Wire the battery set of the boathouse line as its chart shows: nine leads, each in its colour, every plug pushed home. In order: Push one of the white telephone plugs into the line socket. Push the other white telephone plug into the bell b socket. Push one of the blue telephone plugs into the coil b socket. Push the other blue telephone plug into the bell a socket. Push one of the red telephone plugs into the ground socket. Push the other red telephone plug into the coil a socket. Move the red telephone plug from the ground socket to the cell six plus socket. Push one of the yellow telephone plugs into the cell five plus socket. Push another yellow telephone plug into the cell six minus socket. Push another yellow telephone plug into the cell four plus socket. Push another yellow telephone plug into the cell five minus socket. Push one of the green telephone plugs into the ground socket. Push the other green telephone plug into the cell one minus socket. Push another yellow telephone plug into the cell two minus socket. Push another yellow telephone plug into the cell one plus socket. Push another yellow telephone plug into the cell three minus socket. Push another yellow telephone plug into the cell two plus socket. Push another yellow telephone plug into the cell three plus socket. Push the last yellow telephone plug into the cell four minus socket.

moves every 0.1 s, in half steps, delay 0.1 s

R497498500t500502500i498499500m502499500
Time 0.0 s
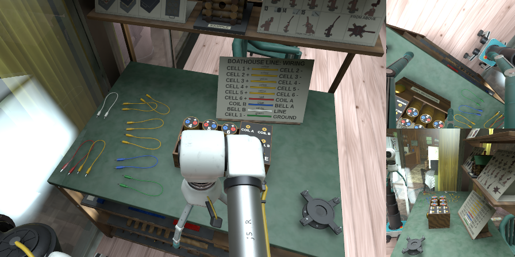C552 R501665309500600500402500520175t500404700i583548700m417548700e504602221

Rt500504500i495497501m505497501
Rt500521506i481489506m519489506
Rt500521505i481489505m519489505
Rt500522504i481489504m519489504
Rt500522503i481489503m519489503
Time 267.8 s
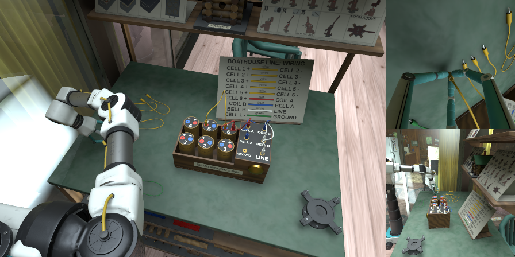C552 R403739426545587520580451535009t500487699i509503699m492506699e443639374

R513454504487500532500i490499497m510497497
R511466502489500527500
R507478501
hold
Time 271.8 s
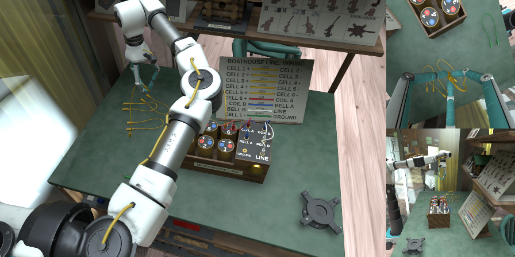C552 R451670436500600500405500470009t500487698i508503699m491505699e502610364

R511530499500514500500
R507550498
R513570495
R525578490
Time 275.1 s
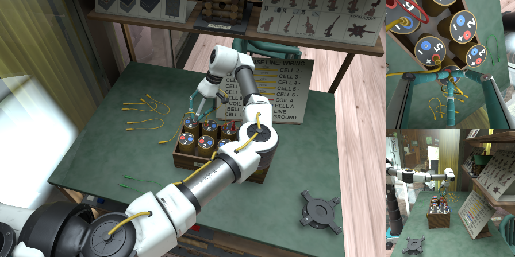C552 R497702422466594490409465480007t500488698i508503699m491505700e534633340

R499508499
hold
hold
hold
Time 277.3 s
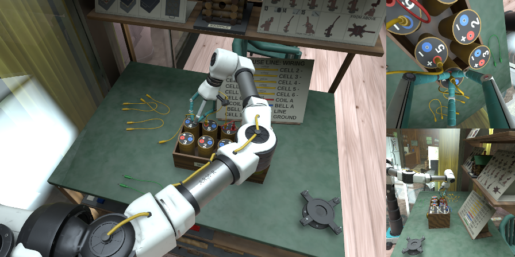C552 R497705422466593490409464480006t500492696i508503699m493507699e533635341

R500494497501500496500t500491503i507505500m493501500
R496470496504500487500t500491503i507506501m493502500
R493436496509500476500i506504501m494501500
R483396495514498461500t500499500i502501500m498501500
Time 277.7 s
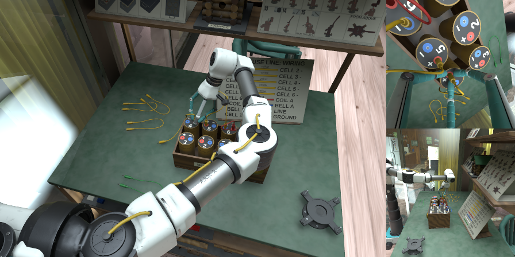C552 R498704422468594490408467480020t500483699i514508699m486508699e534634340

R473376497518490451500e493404505
R447386508518462454500m501500500e470414530
R419414521515432465500e453432546
R398454532508408480500
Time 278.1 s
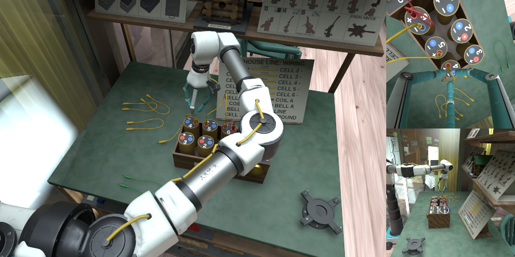C552 R496686422491600498404491472023t500482699i516509699m484509699e533620341

R390484538504396490500
R388498536500392497500
R387504538500390500500
R387506538500390500500
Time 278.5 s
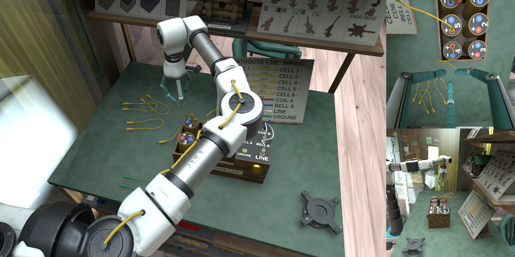C552 R479681429501600500434501425023t500482699i516509699m485509699e522615351

R386506536500388500500
R386506536500388500500
R386506536500388500500
R387506538501390501500
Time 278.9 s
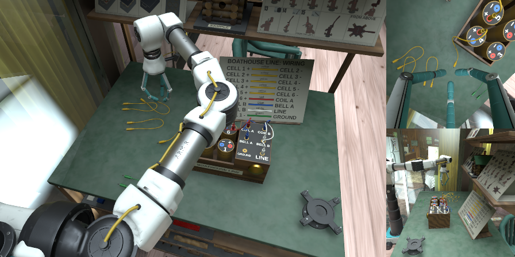C552 R461682435501600500492500400023t500482699i516509699m485509699e509616361

R388508536501390501500
R397514533501390501500
R408528530500388500500
R434550521500390500500
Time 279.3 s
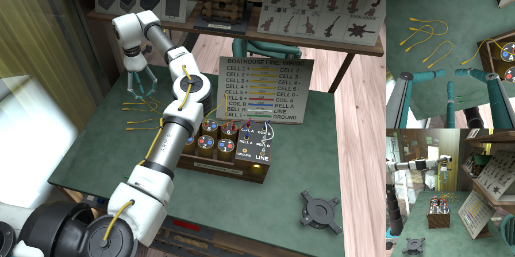C552 R443684442501600500553500415023t500482699i516509699m485509699e494618369

R459570512500396500500
R483574504501412501500
R493564499501432501500
R499540499501458501500
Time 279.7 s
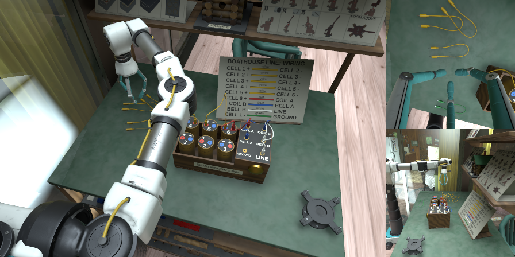C552 R434694445501600500591499460023t500482699i516509699m485509699e486623372

hold
hold
hold
hold
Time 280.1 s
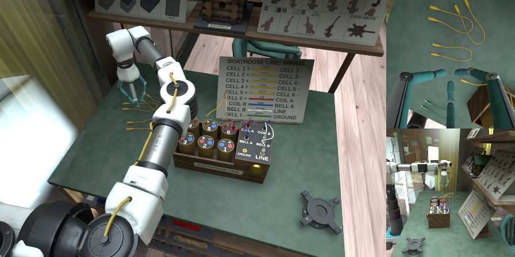C552 R434699445500600500597500477023t500482699i516509699m485509699e487626372

R513482485500498503500
R533462470500494508500
R560434452499490516500
R579420437500486521500
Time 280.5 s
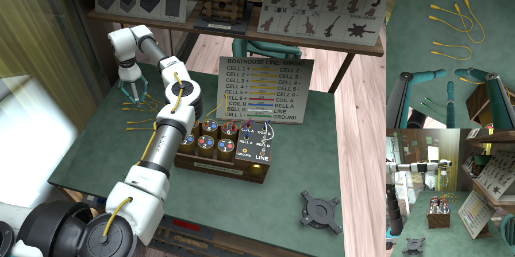C552 R437696442498600500598502479023t500482699i516509699m485509699e490625371

R591420426501484525500
R594440421503484527500
R582500428503484527500
R561564442501484525500e593558428
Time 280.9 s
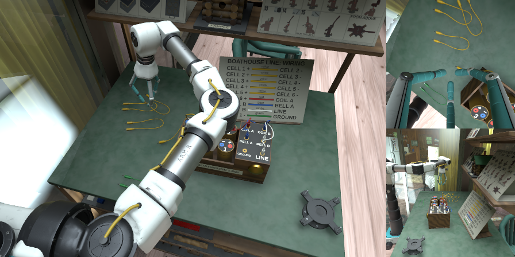C552 R451684431484599501598516488023t500482699i516509699m485509699e512623360

R537618466500484524500
R519640485501486523500
R511650494502490515500
R508650497502494510500
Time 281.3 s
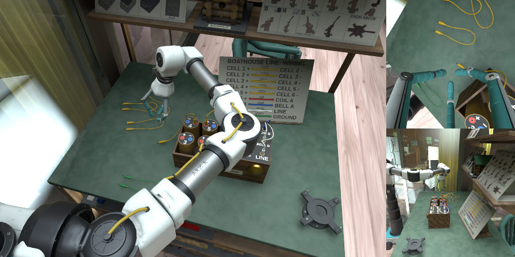C552 R457702425470595500595530496023t500482699i516509699m485509699e525634350

R506648497
R504640498
R503620497501500501500
R503592497
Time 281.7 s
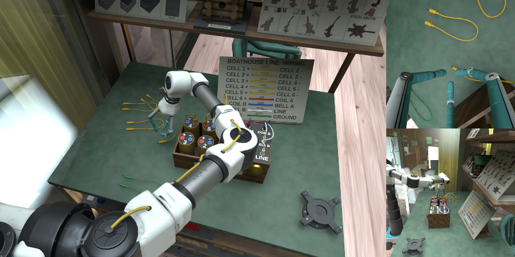C552 R458726425467594500594533498023t500482699i516509699m485509699e525647347

R501556496
R500526497
hold
hold
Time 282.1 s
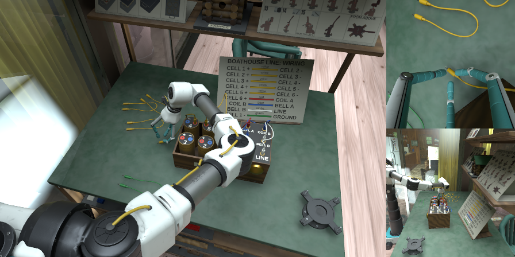C552 R459736425467594500594533499023t500482699i516509699m485509699e524653347

hold
R494520497500498500500
R491538498
R491546498
R494536500
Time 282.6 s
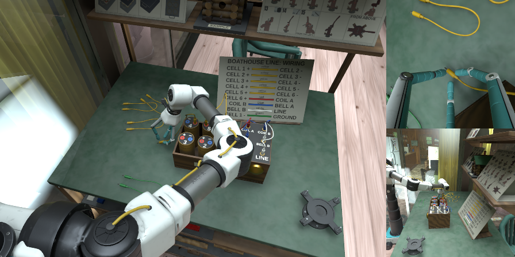C552 R458740425467594500594533499023t500482699i516509699m485509699e523654347

R497524500
R497520497
hold
Rt500501500
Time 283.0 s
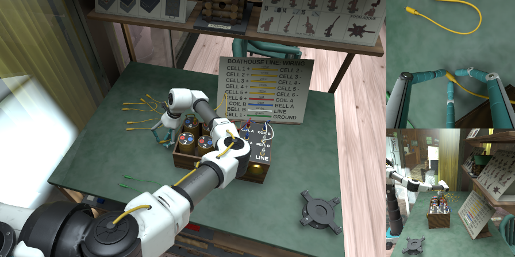C552 R458744425466594500594534499023t500482699i515509699m485509699e522657347

hold
Ri500500501
hold
Ri499500501m500500501
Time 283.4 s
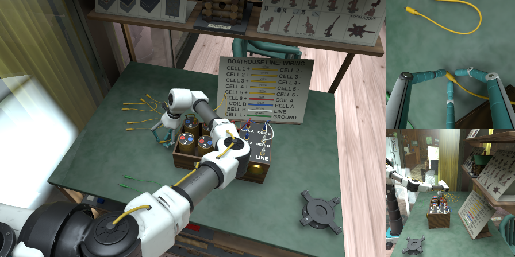C552 R458744425466594500594534499022t500482699i515508699m485509699e522657347

R497506497
Ri500501501
hold
R497506497t500501500
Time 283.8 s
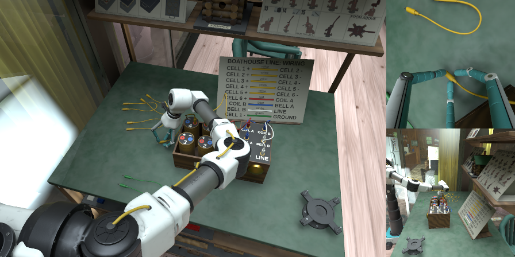C552 R458744425466594500594534499021t500482699i514508700m485508700e522657347

Ri495498500m504499500
Ri496499501m504499501
Ri496499501m504500501
Ri495499500m505500501
Ri495499500m506499500
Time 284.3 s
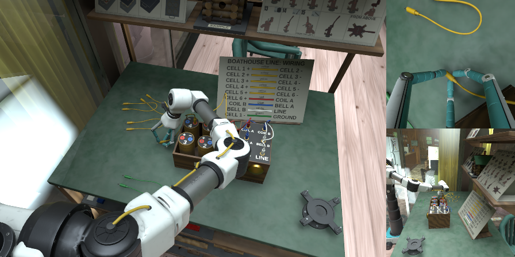C552 R458744425466594500594534499016t500483699i510506700m488506700e522657347

Ri495500499m506499499
hold
Ri500500499
Ri501501499
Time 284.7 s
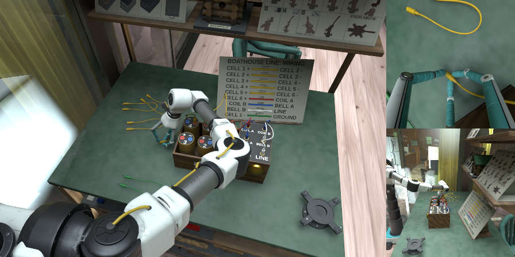C552 R458744425466594500594534499014t500482700i509505700m490505700e522657347

Ri502502499
Ri501502499m504500499
Ri499501499
Ri498500500m503500500
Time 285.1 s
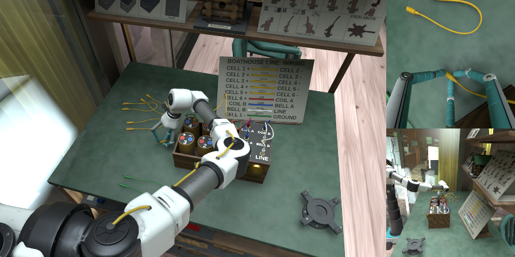C552 R458744425466594500594534499015t500482699i511507699m490505700e522657347

Ri498499500
Rt500503500i498498500m505500499
Rt500505500i497497500m504500499
hold
Rt500505500i497496500
hold
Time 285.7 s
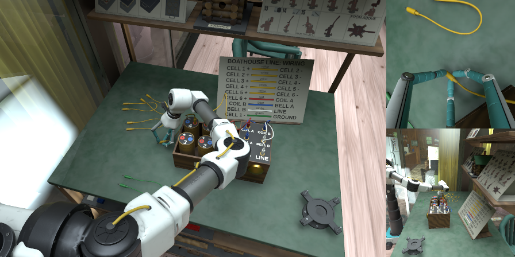C552 R458744425466594500594534499014t500484700i510506700m490506700e522657347

Rt500506499i496496499
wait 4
R489488498499500475500t500506498i492497497m506495497
R479472497499500450500t500509497i488494495m510493496
R469462499501498431500
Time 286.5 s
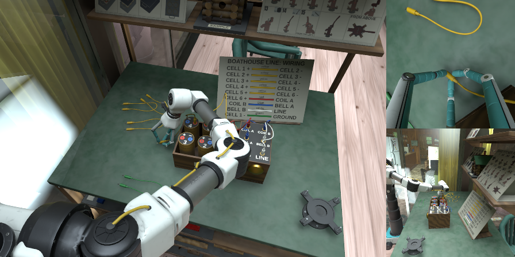C552 R458744425468595500595532499013t500484700i510505701m490507700e521657348

R467464500501500425500m511493496e409418588
R467476500501500422500t500505498m512494495e384434589
R469488501501500422500m511495496
R469498499501500422500
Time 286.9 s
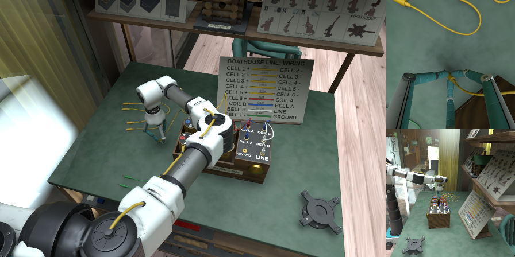C552 R456739425507600500600493499009t500488699i509503700m490505700e508644361

R470502500499500426500
R477506498500500446500t500505499i489497496m511496496
R487508499
R490508499
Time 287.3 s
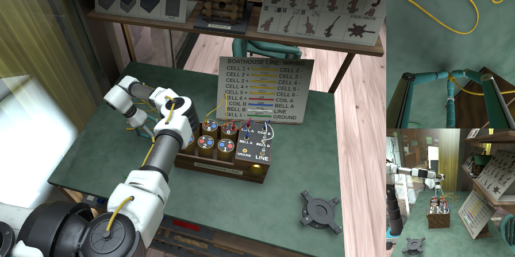C552 R453739425546589499589454500009t500488698i509503700m490506700e483641372

R486506498
R479504497
R476504497
R473504497t500502499
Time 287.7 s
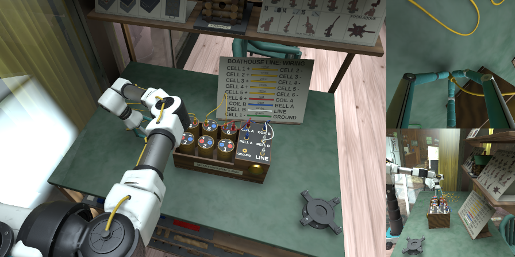C552 R452740425551586500586449499009t500489698i509504700m491507700e479642373

R473502497i488497496
R479494497m511495496
R486484498500500503500t500502500
R496468499499500513500
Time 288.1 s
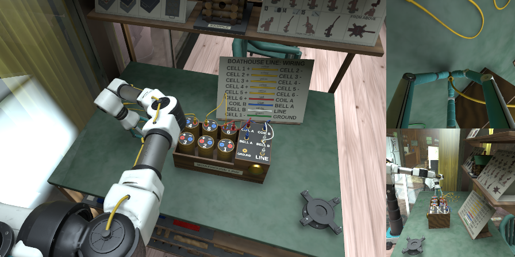C552 R448740425551586500586449500008t500489698i508504699m491507699e476643374

R504456498500500524500
R513452498500500533500
R513458498502500534500
R510472498500500524500i488498496
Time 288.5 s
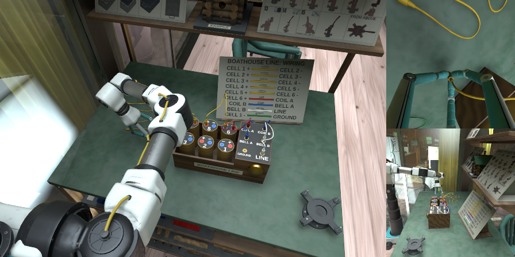C552 R448735425541591500591459500008t500489699i508504699m491507699e484639372

hold
hold
Ri488499496
hold
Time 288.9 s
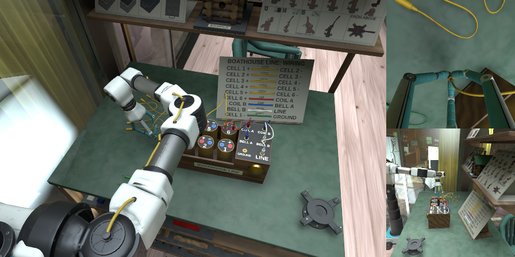C552 R449731425531595500595469500008t500489699i508504699m491507699e492638370

hold
R504472496497490506500
R511442494494478513500m512495496
R521402492491462522500
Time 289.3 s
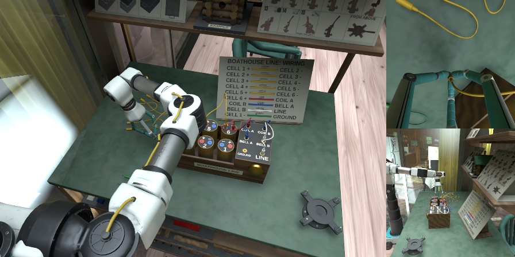C552 R449731425531595500595469501008t500489699i508504699m491507700e492638370

R529380489490450526500
R535362488490440529500
R540358485490436529500
R554364482494432527500i489498496
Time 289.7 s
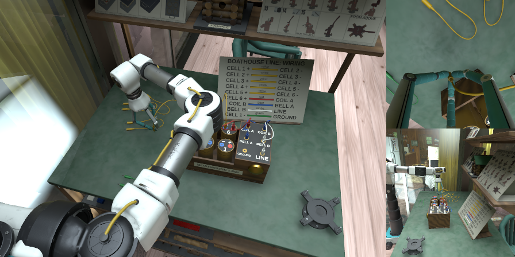C552 R452713424518598501595483527008t500489699i508504699m491507700e505629364

R572376474500428521500
R595400465506426514500t500501499
R613422457510426507500
R624446453513430498500
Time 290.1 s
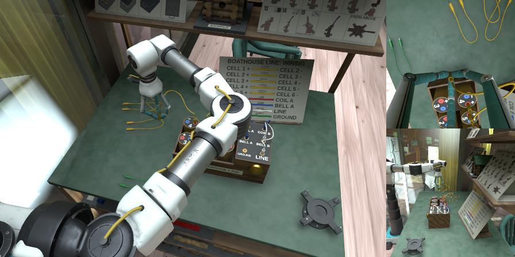C552 R463692421503600504578495563008t500489699i508504699m491507700e522622353

R632462453515434492500t500502500m512495495
R636476461515440489500
R639486472514448488500e570504393
R637500498511460491500e551506414
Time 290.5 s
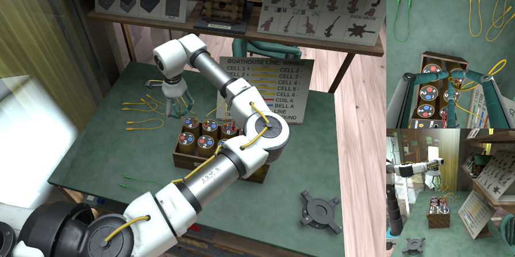C552 R484685414502599514548487587008t500488699i508504699m492506699e538621334

R633514524507474493500t500505498i490495496m509493496
R625532541
R608548542
R572558519
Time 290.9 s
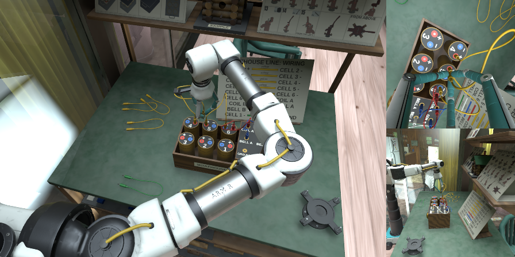C552 R507686416503598520530481593008t500489698i508503699m491506699e545622323

R532560494
R505542483
R497522486
R495506493501500499500
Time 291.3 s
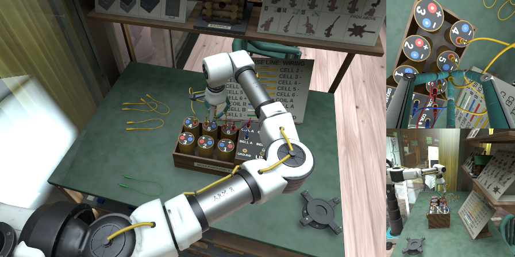C552 R517696418503598519530481593008t500489698i508503699m491506699e546626321

hold
hold
hold
hold
